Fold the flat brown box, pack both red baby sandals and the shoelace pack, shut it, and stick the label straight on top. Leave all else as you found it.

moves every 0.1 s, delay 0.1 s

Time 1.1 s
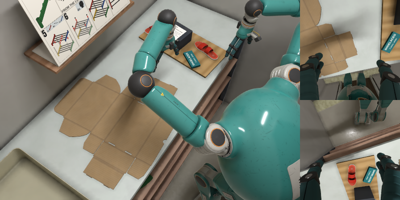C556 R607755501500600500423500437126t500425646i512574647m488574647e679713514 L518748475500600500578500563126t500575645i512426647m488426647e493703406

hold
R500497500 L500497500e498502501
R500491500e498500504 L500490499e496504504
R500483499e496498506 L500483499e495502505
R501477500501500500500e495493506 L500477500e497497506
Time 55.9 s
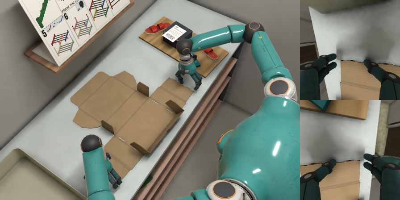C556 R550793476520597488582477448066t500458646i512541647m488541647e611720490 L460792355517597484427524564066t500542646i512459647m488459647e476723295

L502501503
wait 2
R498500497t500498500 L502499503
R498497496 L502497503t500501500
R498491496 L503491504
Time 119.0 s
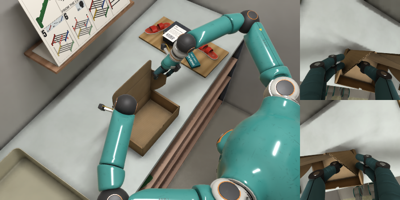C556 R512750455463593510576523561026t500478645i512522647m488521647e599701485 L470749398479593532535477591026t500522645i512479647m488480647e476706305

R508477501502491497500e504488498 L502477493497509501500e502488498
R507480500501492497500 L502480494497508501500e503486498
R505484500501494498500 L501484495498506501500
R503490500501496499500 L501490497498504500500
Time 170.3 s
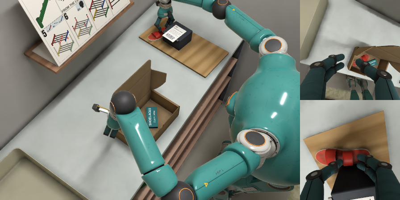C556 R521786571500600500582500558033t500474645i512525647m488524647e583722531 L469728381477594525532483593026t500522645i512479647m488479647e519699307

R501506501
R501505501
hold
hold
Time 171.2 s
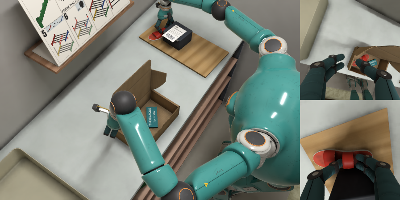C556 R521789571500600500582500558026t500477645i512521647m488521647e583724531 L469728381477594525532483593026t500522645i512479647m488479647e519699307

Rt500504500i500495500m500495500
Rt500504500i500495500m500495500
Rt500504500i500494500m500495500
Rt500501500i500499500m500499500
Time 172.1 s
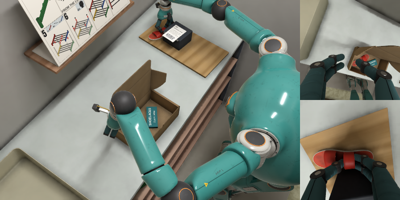C556 R521789571500600500582500558015t500483645i512514646m488515646e583724531 L469728381477594525532483593026t500522645i512479647m488479647e519699307

R499499499
R498500498
R497500498i500494498m500494498
hold
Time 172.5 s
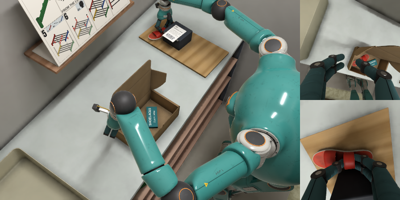C556 R520789571500600500582500558014t500483645i512514646m488515646e583724531 L469728381477594525532483593026t500522645i512479647m488479647e519699307

hold
hold
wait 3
R499496501
R498491501
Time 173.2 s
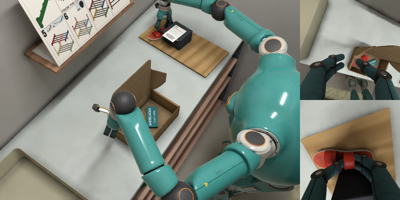C556 R520789571500600500582500558014t500483645i512514646m488515646e582724530 L469728381477594525532483593026t500522645i512479647m488479647e519699307

R497483501
R496475501
R494463499
R494456495
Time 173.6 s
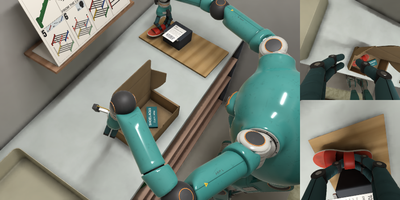C556 R519782571500600500582500558014t500483645i512514646m488515646e580721529 L469728381477594525532483593026t500522645i512479647m488479647e519699307

R497459488
R501468481
R505481472
R508491464
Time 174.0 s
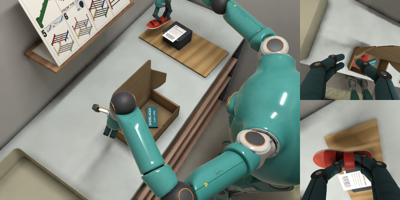C556 R517765566500600500582500558014t500483645i512514646m488515646e582712530 L469728381477594525532483593026t500522645i512479647m488479647e519699307

R511497458
R513499453
R513500451e522492508
R512500450
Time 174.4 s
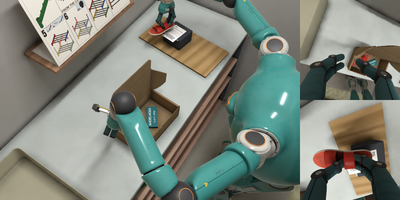C556 R521763549500600501582500558014t500483645i512514646m488515646e595709536 L469728381477594525532483593026t500522645i512479647m488479647e519699307

R512500451
R513501451
R513500451
R512500450
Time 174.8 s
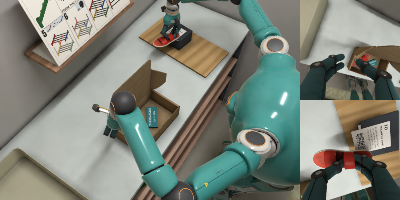C556 R527763528499600501582500558014t500483645i512514646m488515646e601707538 L469728381477594525532483593026t500522645i512479647m488479647e519699307

R512500451499500499500
R512500451
R513500452e491495496
R513500451
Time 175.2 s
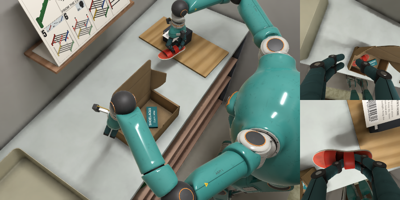C556 R532763506500600501582500557014t500484645i512514646m488515646e600706538 L469728381477594525532483593026t500522645i512479647m488479647e519699307

R513500451
R512500451
R512500452
R512500452
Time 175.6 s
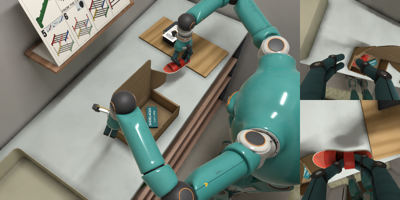C556 R538763485500600501582500558014t500484645i512514646m488515646e594705535 L469728381477594525532483593026t500522645i512479647m488479647e519699307

R509500452e472496484
R505500453499502499500e469495480
R496500455499505499500
R486499457500508500500
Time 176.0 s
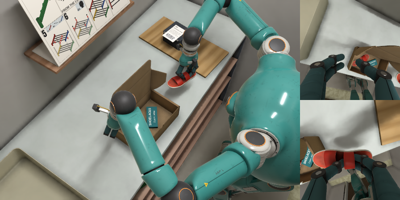C556 R542763464500600500582500557014t500484645i512514646m488515646e581703528 L469728381477594525532483593026t500522645i512479647m488479647e519699307

R477500459500511500500
R472500461499512500500
R469500464499513500500
R469500467500514500500
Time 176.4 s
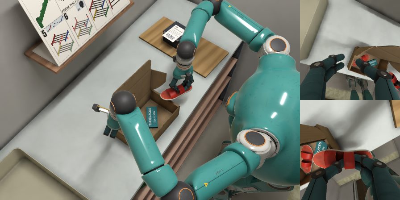C556 R533763446500600500590500544014t500484645i512514646m488515646e565704513 L469728381477594525532483593026t500522645i512479647m488479647e519699307

R469500472500515500500
R468501478500515501500
R469501483500515501500
R471501487499515501500
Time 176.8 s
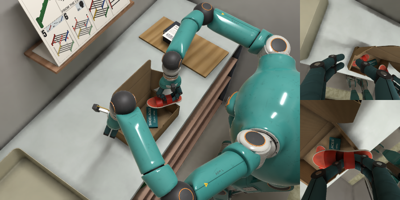C556 R519763434501600500597499523014t500484645i512514646m488515646e555704499 L469728381477594525532483593026t500522645i512479647m488479647e519699307

R477500490499512501500
R484500494500508501500
R492500497500504500500
R497500499
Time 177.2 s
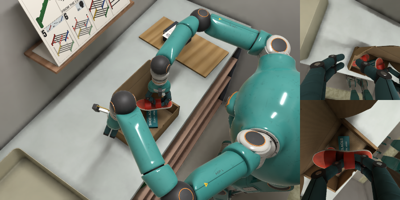C556 R509763429500600500600500505014t500484645i512514646m488515646e552705491 L469728381477594525532483593026t500522645i512479647m488479647e519699307

R500500500500500501500
hold
R500500500
hold
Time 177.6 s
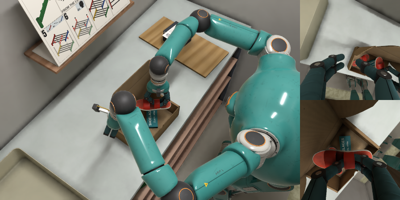C556 R508763429500600500600500504014t500484645i512514646m488515646e551705490 L469728381477594525532483593026t500522645i512479647m488479647e519699307

R500504500
R500509502
R500519503
R499529504e499512503
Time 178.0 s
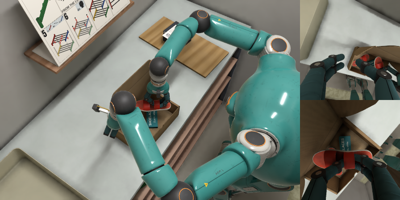C556 R508766429499600500600501504014t500484645i512514646m488515646e551706490 L469728381477594525532483593026t500522645i512479647m488479647e519699307

R499536503
R499538503
R499534501
R499526500500501500500
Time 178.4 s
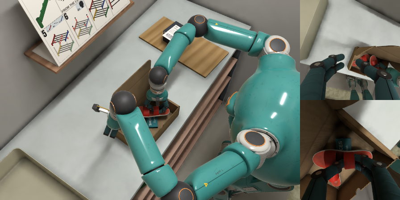C556 R508782431500600500600500504014t500484645i512514646m488515646e551713491 L469728381477594525532483593026t500522645i512479647m488479647e519699307

R499516500
R500509501500500500500
R500504500
hold
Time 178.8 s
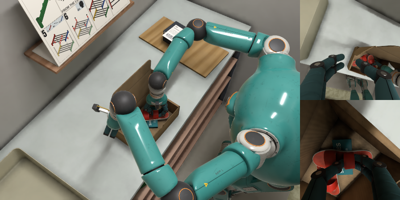C556 R508788431500600500600500503014t500484645i512514646m488515646e550717491 L469728381477594525532483593026t500522645i512479647m488479647e519699307

hold
R501499500t500506498i500495499
Rt500503499i500498499m500497499
R502499500t500499500i500501500m500501500
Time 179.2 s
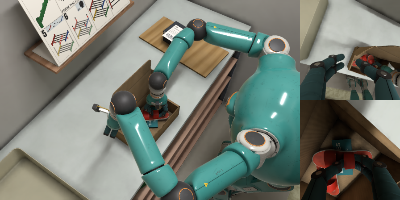C556 R508788431500600500600500504014t500484645i512514647m488515646e550718491 L469728381477594525532483593026t500522645i512479647m488479647e519699307

R502499500t500498500i500502500m500502500
R502499500t500497500i500503500m500503500
R502499500t500496500i500504500m500504500
Rt500493500i500508500m500507500
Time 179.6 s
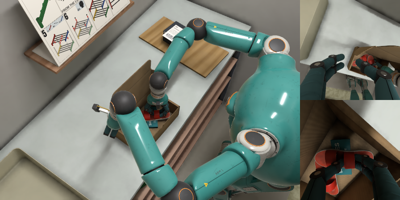C556 R509788431500600500600500503019t500481645i512517647m488517646e550717491 L469728381477594525532483593026t500522645i512479647m488479647e519699307

hold
R500498500
R500496500t500499500
R499495500m500501500
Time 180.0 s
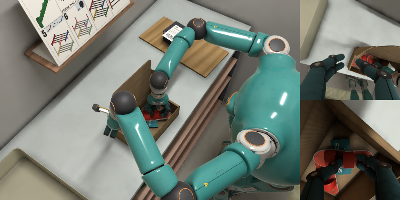C556 R509787431500600500600500503032t500475645i512524647m488523646e551717492 L469728381477594525532483593026t500522645i512479647m488479647e519699307

R499494500m500501500
R499492500
R499490500
R500486500
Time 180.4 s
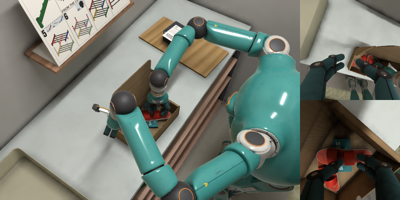C556 R508784431500600500600500504033t500475645i512524647m488524647e551716492 L469728381477594525532483593026t500522645i512479647m488479647e519699307

R500481500
R500476500
R500473500
R500478500
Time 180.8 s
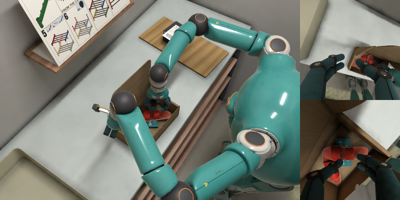C556 R508775431500600500600500503033t500475645i512524647m488524647e551711492 L469728381477594525532483593026t500522645i512479647m488479647e519699307

R500484500
R500492500
hold
hold
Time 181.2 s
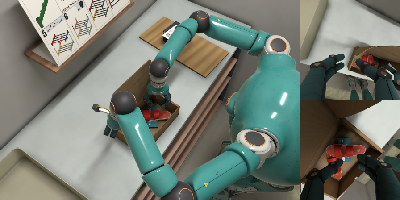C556 R508769431500600500600500503033t500475645i512524647m488524647e552708492 L469728381477594525532483593026t500522645i512479647m488479647e519699307

R504495503498499501500t500495500i500504500m500504500 L499502500500500497500t500504500i500496500m500496500
R508489507496497502500t500487500i500513500m500513500 L499504501500500494500t500513500i500487500m500488500
R514480514493494504500t500479500i500521500m500521500 L498507502501499489500t500520500i500480500m500480500
R519472519490492506500t500480500i500521500m500521500 L496509503501499485500t500524500i500476500m500476500
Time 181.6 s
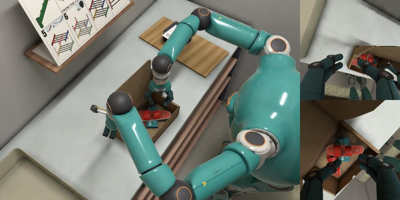C556 R511766433498600496600503507047t500467645i512531647m488531647e553707495 L469729382483595525531481593040t500529646i512472647m488472647e518700308

R522467523488490507500 L495511503501499482500
R523467525487490507500 L496512503501499481500
R519472528487490508500e540497543 L496513503501499481500
R513477532487490508500 L495513503501499482500
